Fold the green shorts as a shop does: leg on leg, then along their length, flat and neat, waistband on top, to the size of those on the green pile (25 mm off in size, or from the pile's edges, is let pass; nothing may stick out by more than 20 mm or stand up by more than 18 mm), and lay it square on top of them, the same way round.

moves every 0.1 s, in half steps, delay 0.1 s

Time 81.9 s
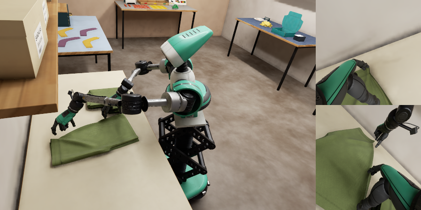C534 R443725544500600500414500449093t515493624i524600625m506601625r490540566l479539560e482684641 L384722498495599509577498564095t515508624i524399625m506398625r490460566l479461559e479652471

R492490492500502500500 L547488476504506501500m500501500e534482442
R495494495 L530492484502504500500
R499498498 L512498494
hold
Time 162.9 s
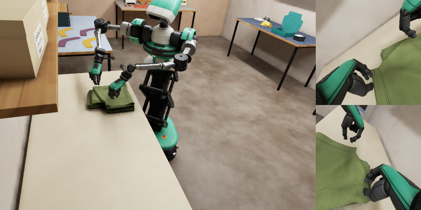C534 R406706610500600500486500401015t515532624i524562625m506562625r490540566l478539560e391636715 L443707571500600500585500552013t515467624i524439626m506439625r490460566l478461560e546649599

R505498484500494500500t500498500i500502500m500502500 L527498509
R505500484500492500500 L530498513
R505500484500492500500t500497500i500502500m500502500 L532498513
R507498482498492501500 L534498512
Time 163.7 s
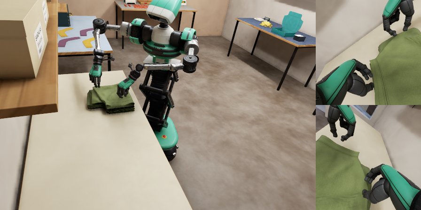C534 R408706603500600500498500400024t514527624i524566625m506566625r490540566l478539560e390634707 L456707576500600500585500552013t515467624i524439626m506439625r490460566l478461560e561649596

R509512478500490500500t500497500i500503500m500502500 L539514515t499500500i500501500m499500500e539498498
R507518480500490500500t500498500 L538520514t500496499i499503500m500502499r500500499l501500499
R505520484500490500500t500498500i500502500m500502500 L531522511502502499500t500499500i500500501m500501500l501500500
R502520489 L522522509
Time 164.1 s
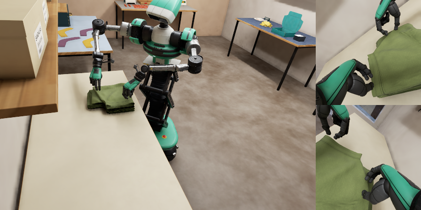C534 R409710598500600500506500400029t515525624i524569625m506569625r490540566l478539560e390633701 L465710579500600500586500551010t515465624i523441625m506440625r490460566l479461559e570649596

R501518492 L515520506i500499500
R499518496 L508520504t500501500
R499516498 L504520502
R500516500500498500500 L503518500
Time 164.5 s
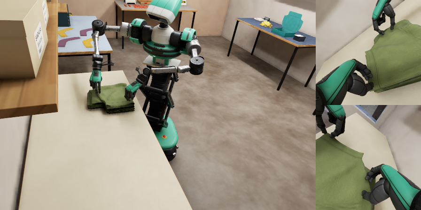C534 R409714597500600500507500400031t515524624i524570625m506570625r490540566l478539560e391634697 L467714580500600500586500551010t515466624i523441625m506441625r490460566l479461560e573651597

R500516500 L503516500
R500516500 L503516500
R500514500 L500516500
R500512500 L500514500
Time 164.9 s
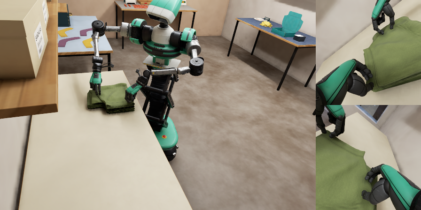C534 R409717596500600500508500400031t515524624i524570625m506570625r490540566l478539560e391635696 L468718580500600500586500551011t515466624i523441625m506441625r490460566l479461560e573653597

R499512498 L501512502
R499510498 L501512502
R500510500 L500510500
L500506500
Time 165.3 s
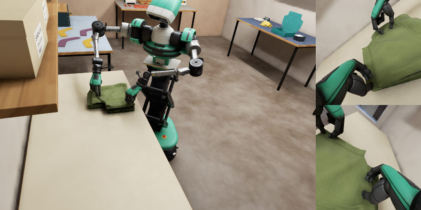C534 R409719596500600500508500400030t515524624i524570625m506569625r490540566l478539560e391636695 L468721580500600500586500551010t515466624i523441625m506441625r490460566l479461560e573655598

Rt500499500m500501501 Lm500499500
Li501499500
hold
Rm500502501 Lt500500501
Lm500499501
Rm500503502
Rt500499501
hold
Lt500501500i500499501
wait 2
Rm500503501
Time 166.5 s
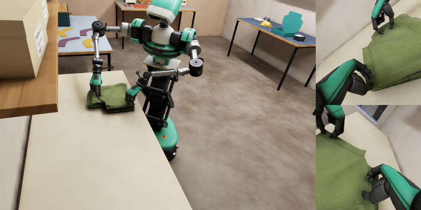C534 R409720596500600500508500400031t515524625i524570625m506570625r490540566l478539560e391636695 L468721580500600500586500551010t515466625i523441625m506441625r490460566l479461560e573655598

Li500498500
Rt500500499
Lt500501499
Lm500498501
hold
Lt500501500
Rt501499500 Li500499500m501500500
Lt501496499i500502499m500503499l500500499
Lt501490498i499505499m500505498r500500497l500500497
Lt501487496i499506498m499507497
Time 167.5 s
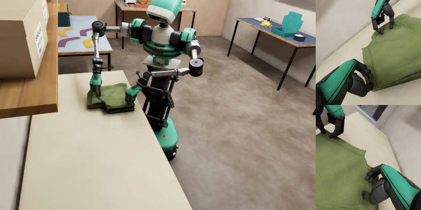C534 R409720596500600500508500400031t515524624i524570625m506570625r490540566l478539560e391636695 L468721580500600500586500551011t515466624i523440625m507441625r490460566l479461560e573655598

Rt500500501 Lr500500497
Rt500502500i500499500m500499500 Lt500496499i500503499m500502499r500500497l501499498
Rt500507499i499497500m500496499r500500498l501500498 Lt500503501i500500501m500499501l501499498
Rt500509498i499495499m500494498r500500497 Lt500505502i500499501m500498501r500500497l500499498
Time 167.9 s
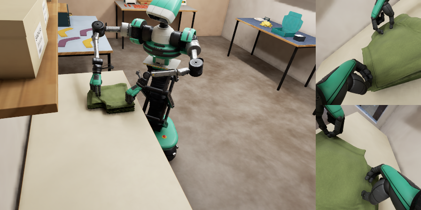C534 R409720596500600500508500400031t515524624i524570625m506570625r490540566l478539560e391636695 L468721580500600500586500551000t516455621i523445624m506447623r490460562l479461556e573655598

Rt500506499i500497499m500496499l501500497 Lt500505502l500500498
Rt500501500i500499500m500498500r500500497 Lt500505502m500498502r500499499l500499499
Rr500500497l500500498 Lt499505502i501498501
Rt500498501m500500501r500501498l500501498 Lr499499502l500500501
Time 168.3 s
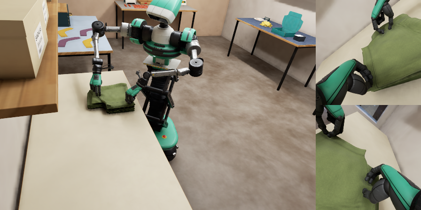C534 R409720596500600500508500400021t515530623i523566625m507565624r490540562l479539556e391636695 L468721580500600500586500551000t516459622i523445624m506445624r491459559l479459554e573655598

Rt500498501l500501499 Ll500501502
R498506501r500501501l500500501 L500506500r500500503l500501503
R498508501r500500502
R498508501m500499500 L500508500r500500502
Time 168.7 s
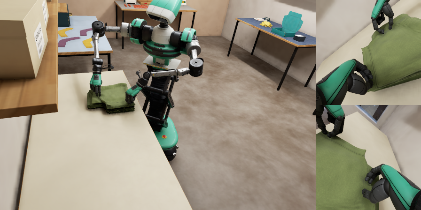C534 R409720596500600500508500400022t515529624i523566625m507565625r490541561l479540556e391636695 L468721580500600500586500551001t515461623i523445624m506445624r490459562l478460556e573655598

R498510501r500500502l500500501 Ll501501501
Rl500500501
L500508500499500498500t500503501r500500501
Rl501500501 Ll500500501
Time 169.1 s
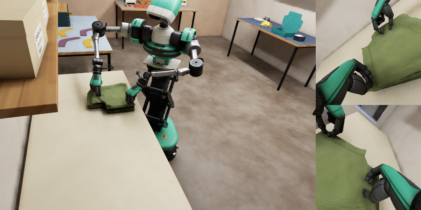C534 R409720596500600500508500400022t515529624i523566625m507565624r490541564l478540557e391636694 L468721580500600500586500551001t515461623i523445624m506445624r490459564l479461558e573655598

hold
Rr500500501
R500506503 L500506500
R500500503500502500500 L500502500
R498496501t500498500 L500496500
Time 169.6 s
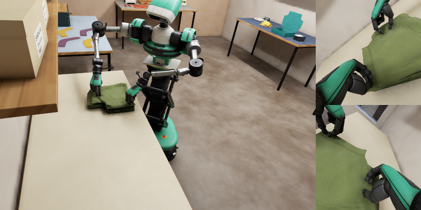C534 R409720596500600500508500400022t515529624i523566625m507565624r490541564l479540558e391636694 L468721580500600500586500551001t515461624i523445624m506446624r490459564l479461558e573655598

R498490501502502499500 L500488500
R498484501 L499484498
R498480501500504500500 L499480498
R500478503 L498476501e500484497
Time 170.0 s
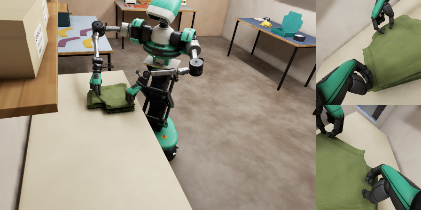C534 R409718596500600500507500400023t515527624i523566625m507565625r490541565l479540558e391635696 L468719580500600500586500551005t515464624i524443625m506444625r490459564l479461558e573654597

R500478503500506500500t500498501i501503501m500504501r500499501l500500502 L498476501t500502500i500498500m500497500r500500502l500500501e500482497
R500476503500506500500m500505501 L496476498i500497500m500496500
R498474507500506500500t500498500 L490474497
R497472512500508500500t500500499i500500499m500501500 L481470495t500501500
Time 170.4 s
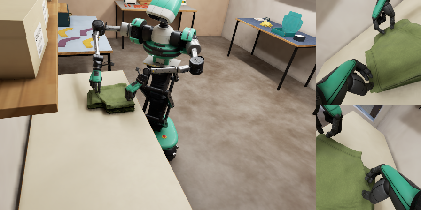C534 R409713597500600500502500400028t515525625i524569626m507568625r491540565l479539560e391634698 L467714580500600500586500551009t515465624i524441625m506441625r490459566l478461559e573651597

R493472520500510500500i500499500 L470470490t500501500
R492472526500510500500t500501500i500498500m500498500 L460472488t500501500i500499500m500499500
R490478530500510500500i500499500 L458478487501500502500
R490484530500510500500i500499500m500499500 L458484487t500501500i500499500m500499500
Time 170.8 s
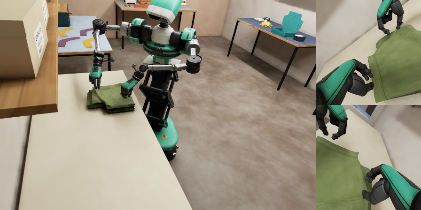C534 R408707602500600500495500400027t515525624i524568626m507568625r490540566l479540560e390634704 L460708578500600500586500551011t515466624i524440625m506440625r490459566l478461559e567649596

R493490528500510500500t500506499i499495499m500496499l500500499 L460492488t500501500
R495494526500508500500t500501500i500498500m500498500l500499500 L463496488t500501500i500499500m500499500
R496496528502506499500t500504499i500498499m500498499 L464498489t500501500
R497496525502506499500t501513497i499494499m499494498r500501498l500500498 L467498490t500501500
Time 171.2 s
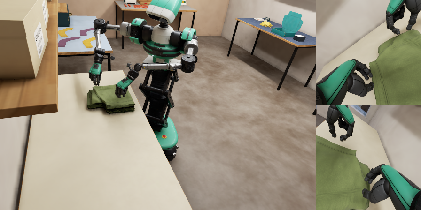C534 R406705608500600499488499401021t515529624i524564625m507565625r490540566l479539560e391635711 L452706575500600500586500551013t515467624i524439625m506439625r490459566l478461559e558649597

R498498524500506500500t500502500i500498500m500498500r500500501l500501500 L470498490
R497500522501506502500t501505499i500497500m500497500r499500500l500500499 L472500493t500501500i500499500m500499500
R497500520t499494502i501502501m500501502r500500502l500500501 L475500494
R498498514500502500500t500504499i500498499m500498499r499500500 L484500495
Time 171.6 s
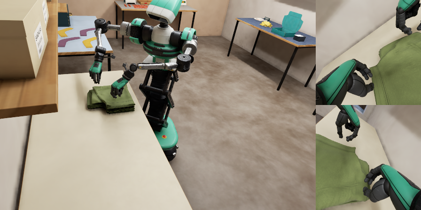C534 R405705613500600500484500401012t516535623i523561625m506562625r490540565l479539559e391636717 L445706573500600500586500551015t515468624i524438625m506438625r490459566l478461559e551649598

Rt501516495i499492498m499492497r500500498l501500498 L493498498
R500500503t500498501i500501500m500501500r500500501l501500500 Le499494498
Rr500500501
Rm501505502 L500500500
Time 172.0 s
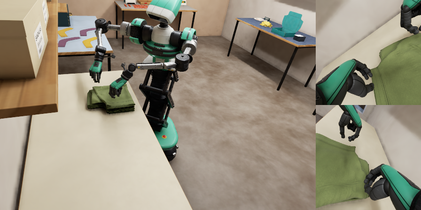C534 R405705614500600500483500401004t516539622i523559624m506559624r490540565l479539558e392636719 L443706572500600500586500551016t515469624i524438625m506438625r490459566l478461559e549648599

Ri500502501l500500501
R495502494499502498500
R483506485496504498500
R472510476492506499500
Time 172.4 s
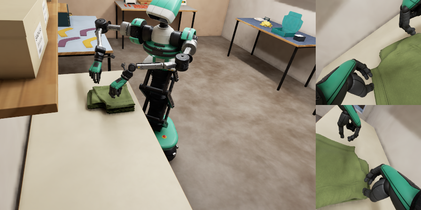C534 R404705613501600499482499402016t515531624i524563625m507562625r490540566l479539560e392637719 L443706572500600500586500551016t515469624i524438625m506438625r490459566l478461559e548648599

R457514467490506500500
R445520461486508501500
R433524455482510499500
R425524451480508500500
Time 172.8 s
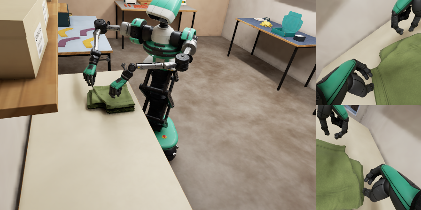C534 R394709605501600490477491403016t515531624i524562626m507562625r490540566l479539560e391636715 L443706572500600500586500551016t515469624i524438625m506438625r490459566l478461559e548648599

R417524450478508501500e496500455
R414526453475506504500e498500454
R412522454474502505500
R414522460476498505500
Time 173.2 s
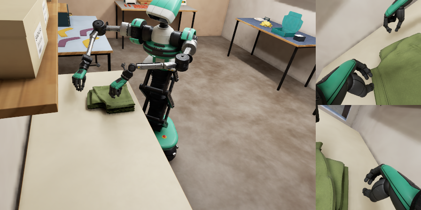C534 R376714594499597474473475407016t515531624i524562626m507562625r490540566l479539560e390636706 L443706572500600500586500551016t515469624i524438625m506438625r490459566l478461559e548648599

R421516465476492505500
R428512472478488507500e506518452
R439508476480484507500e508526451
R452510484485480504500e512528453
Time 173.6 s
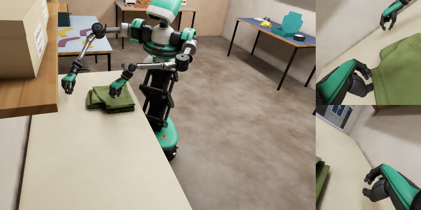C534 R360718586497591458480459411016t515531624i524562626m507562625r490540566l479539560e391639694 L443706572500600500586500551016t515469624i524438625m506438625r490459566l478461559e549648599

R466506488487478502500e514526452
R479504496491476502500e514526456
R489502498494474502500e518526461
R498502504498474501500e516526465
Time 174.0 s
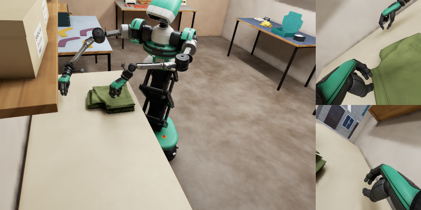C534 R353719584503587451494452413016t515531624i524562626m507562625r490540566l479539560e394645684 L443706572500600500586500551016t515469624i524438625m506438625r490459566l478461559e548648599

R505502506500476500500
R508498507502478499500
R510498510503480500500
R510500510504484499500
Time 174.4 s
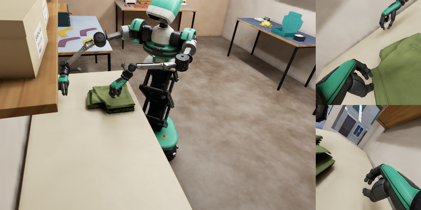C534 R354719585512587453512451413016t515531624i524562626m507562625r490540566l479539560e397650677 L443706572500600500586500551016t515469624i524438625m506438625r490459566l478461559e549648599

R509500508504488499500
R506498505502492499500
hold
hold
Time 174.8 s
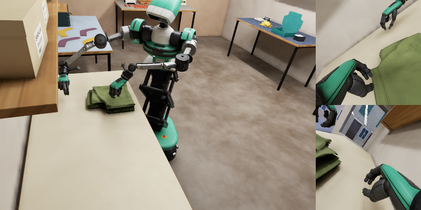C534 R356719587516588456519453414016t515531624i524562626m507562625r490540566l479539560e399652674 L443706572500600500586500551016t515469624i524438625m506438625r490459566l478461559e549648599

R500502503497498502500
R499504506494498505500t500501500i500499500
R499506508490498507500
R497506510487498510500
